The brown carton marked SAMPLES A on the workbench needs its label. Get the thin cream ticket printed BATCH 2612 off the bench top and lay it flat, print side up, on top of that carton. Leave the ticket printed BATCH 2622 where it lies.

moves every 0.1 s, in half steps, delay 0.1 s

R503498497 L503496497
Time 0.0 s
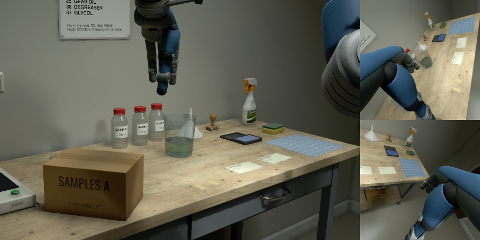C513 R649558569500600500508500600154t526483696i537667699m507668700r478668694e728429489 L491543562500600500492500400154t526517696i537333699m507332700r478331694e572427497

hold
L506500500
L510504507501502499500
R503496497 L516512512504506498500
L523518519506508497500
L531526526506510497500
L540532534507512495500
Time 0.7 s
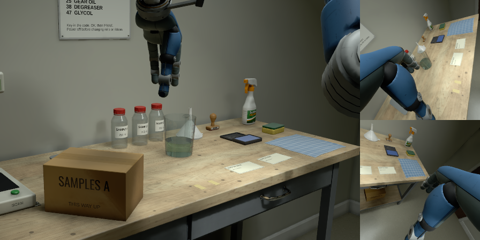C513 R649558569500600500508500600154t526483696i537667699m507668700r478668694e728429489 L493544564501600501490501401154t526517696i537333698m507332700r478331694e571428498

L547540541508514494500e480526531
L554546547510516493500
L561552551512518492500
L570556557515518489500
L577558561518518489500
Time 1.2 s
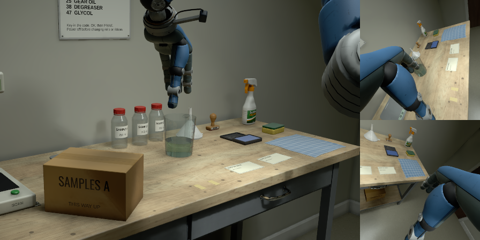C513 R649558569500600500508500600154t526483696i537667699m507668700r478668694e728429489 L502553572505600505480506402154t526517696i537333698m507332700r478331694e568431501

L586562563519518488500
L593562567522520488500
L600564568524518486500
L606564571526518486500
L613562572528516485500
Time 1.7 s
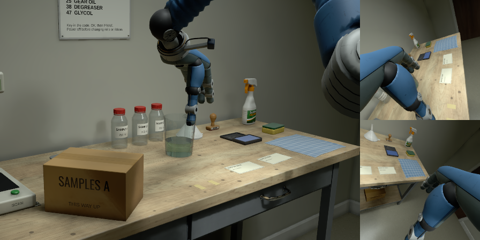C513 R649558569500600500508500600154t526483696i537667699m507668700r478668694e728429488 L519565586514598516469519407154t526517696i537333698m507332700r478331694e562436506

L618558573531514485500
L622554572533512485500e452558540
L622548572535508483500e449560537
L622542569535506483500e445562536
L620536567535502483500e445566536
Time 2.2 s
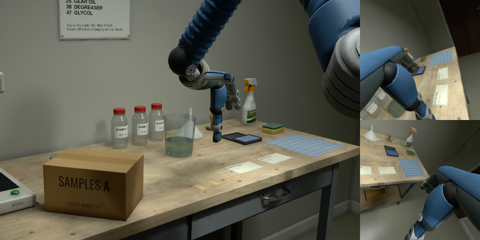C513 R649558569500600500508500600154t526483696i537667699m507668700r478668694e728429488 L542577601526591531463539416154t526517696i537333698m507332700r478331694e556445513

L617530568536498484500e446568535
L613524566536492484500e445570533
L609516565535488486500e445572530
L600510563532484486500e446574529
L590504559531480487500e446576526
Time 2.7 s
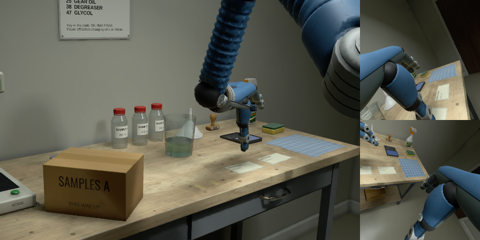C513 R649558569500600500508500600154t526483696i537667699m507668700r478668694e728429488 L564584616534579551469560427154t526517696i537333698m507332700r478331694e546455518

L579498556528476488500e444578525
L567494554524474489500e444580522
L556492552521470489500e447578519
L544490546517468491500e445578515
L533490541512464492500e448578512
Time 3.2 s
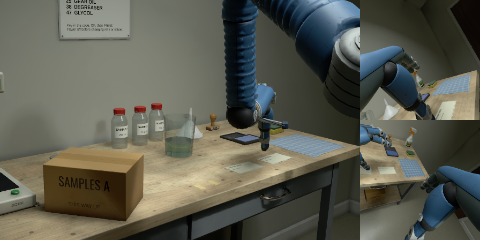C513 R649558569500600500508500600154t526483696i537667699m507668700r478668694e728429488 L579584629529566569485574435154t526517696i537333698m507332700r478331694e536467522

L521488539508464494500e447576508
L511490532503462497500e446576505
L502492527497462497500e449572502
L494492521494464497500e449572499
L486494515489464498500e452570496
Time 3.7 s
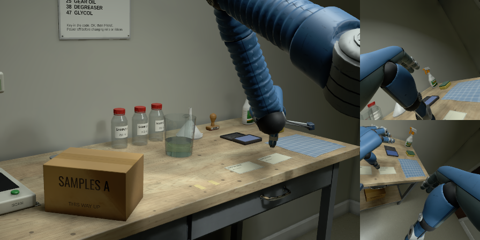C513 R649558569500600500508500600154t526483696i537667699m507668700r478668694e728429488 L583583637512563577504577437154t527517696i537333698m507332700r478331694e527479523

L482496508486466498500e450568492
L477498501480468498500e449566488
L476498494477472498500e448566485
L473498488476474497500e454560485
L471500484474478498500e454558482
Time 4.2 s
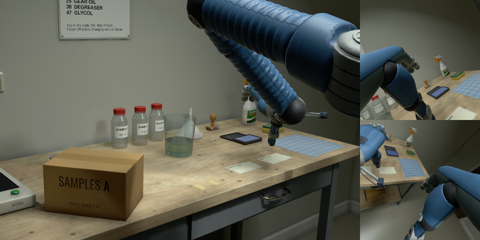C513 R649558569500600500508500600154t526483696i537667699m507668700r478668694e728429488 L578583639495571570521569431154t527517696i537333698m507332700r478331694e517491521

L468500481473480497500e461552483
L462500479470480497500e462550482
L459502476469480496500e460550479
L455502472469482496500e462552479
L458504469467486494500e465548479
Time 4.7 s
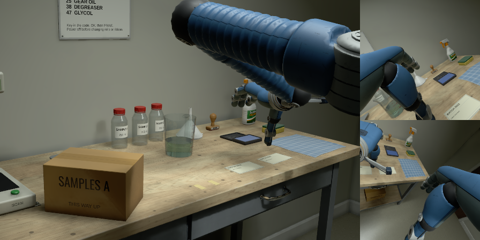C513 R649558569500600500508500600154t526483696i537667699m507668700r478668694e728429488 L571585635487584553534554423154t527517696i537333698m507332700r478331694e508500517

L458502466469488493500e467546477
L463502463469490493500e472538480
L467498462471492493500e475534480
Re496510513 L472496460471496493500e475534480
L474494460473498491500e475534480
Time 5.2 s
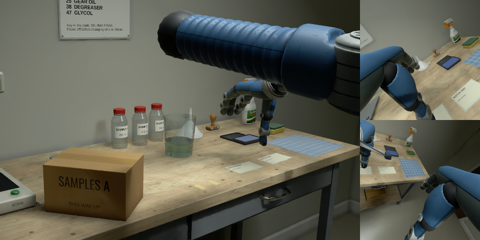C513 R649558569500600500508500600154t526483696i537667699m507668700r478668694e728429488 L562587628487594532543534417154t527517696i537333698m507332700r478331694e501507512

Re493506513 L476490461473500491500e479530481
L477490463476500491500e481526482
L482490464478502491500e485526486
Re498512511 L486488465480502492500e485520486
L487482469483504492500e487518488
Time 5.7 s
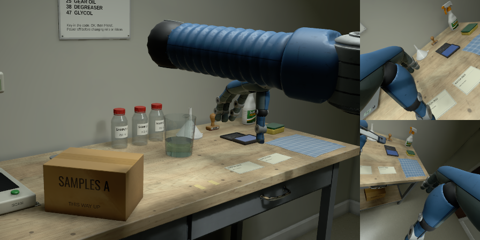C513 R649558569500600500508500600154t526483696i537667699m507668700r478668694e728429488 L558587620493599514545516412154t527517696i537333698m507332700r478331694e495512507

Re498516511 L490488469484504494500e491516489
L492486473487504493500e491516492
Re498516509 L492486476488502495500e494512492
L495488479491502495500e497512497
L497488483493502496500
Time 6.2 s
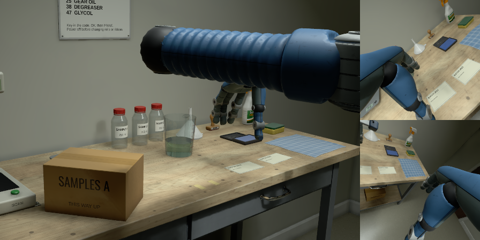C513 R649558569500600500508500600154t526483696i537667698m507668700r478668694e728429489 L555585614498600504544504410154t527517696i537333698m507332700r478331694e492515503

L498490487494502497500
L500492492
hold
hold
hold
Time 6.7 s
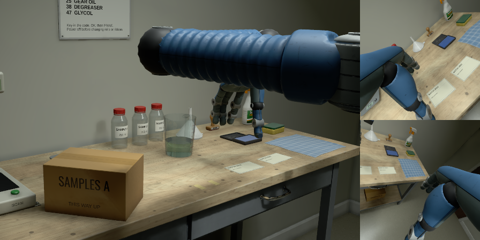C513 R649558569500600500508500600154t526483696i537667698m507668700r478668694e728429488 L555584612500600500543500410154t527517696i537333698m507332700r478331694e491515502

hold
hold
L504492496
L505492494
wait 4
L511512485507502504500
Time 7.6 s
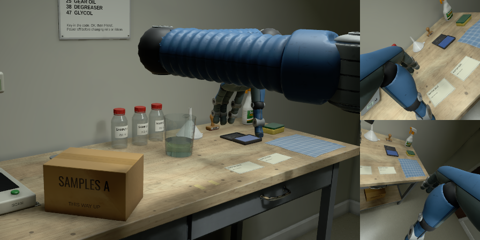C513 R649558569500600500508500600154t526483696i537667698m507668700r478668694e728429488 L555583612500600500543500410154t527517696i537333698m507332700r478331694e491515502

L522532474516504506500
L537560458526508510500
L548580449533510514500e492554488
L554594444537510516500
L554602444539510517500
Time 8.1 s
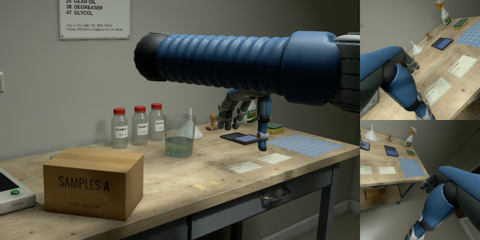C513 R649558569500600500508500600154t526483696i537667698m507668700r478668694e728429488 L560592607494599514539516409154t527517696i537333698m507332700r478331694e489518500

L549608450540510515500
L542614457539508514500e520584511
L531620466536506514500e527590514
L523620478534504513500e533592517
L516610485527504509500e535582516
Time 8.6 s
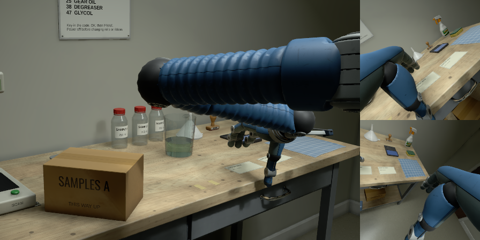C513 R649558569500600500508500600154t526483696i537667698m507668700r478668694e728429488 L566613601484590541532544416154t527517696i537333698m507332700r478331694e491533500

L511592491519502506500e529564513
L505568494510502504500e522544509
L504546496e516530506
L501530496
L503524494
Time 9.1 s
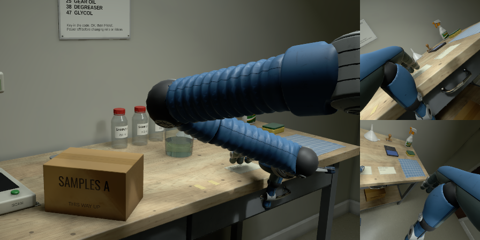C513 R649558569500600500508500600154t526483696i537667698m507668700r478668694e728429488 L567628600481584552529555422154t527517696i537333698m507332700r478331694e496545502

L510514490
L519506479
L532500462
L545498449
L553498440
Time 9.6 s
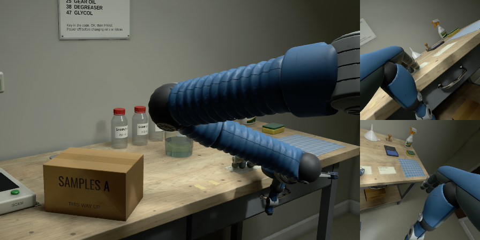C513 R649558569500600500508500600154t526483696i537667698m507668700r478668694e728429488 L570631597482584551529555421154t527517696i537333698m507331699r478331694e497547503

L555498434
L555498434m500501500e529530516
L553498440
L543498450
L537498460
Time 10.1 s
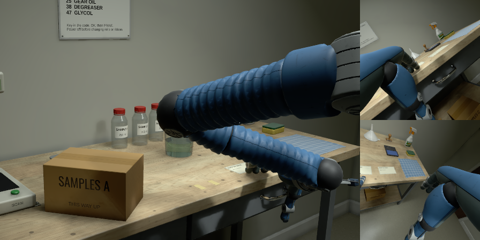C513 R649558569500600500508500600154t526483696i537667698m507668700r478668694e728429488 L580631585481584552529555422154t527517696i537333698m507332699r478331694e502552505

L522498474
hold
hold
hold
Lm500501501
Lm500502501
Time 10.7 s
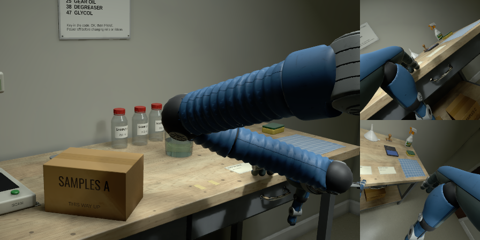C513 R649558569500600500508500600154t526483696i537667698m507668700r478668694e728430489 L583631581481584551529555421154t527517696i537332698m507331700r478331694e505554507

L501494499
L496478504
L488462516
L468456538m500501500
L450462560m500499499e465460482
L434478575500498500500e462464476
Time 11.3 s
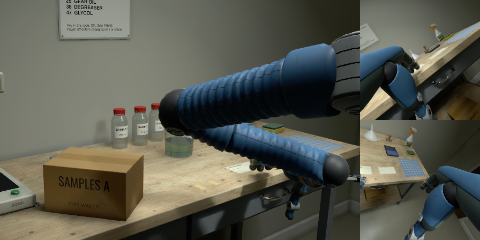C513 R649558569500600500508500600154t526483696i537667698m507668700r478668694e728430488 L581627585481584551529554421154t527518696i537333698m507333700r478331694e503551507

L430492582e467470477
L438510570e477484481
L451520556
L470526532
L484524515
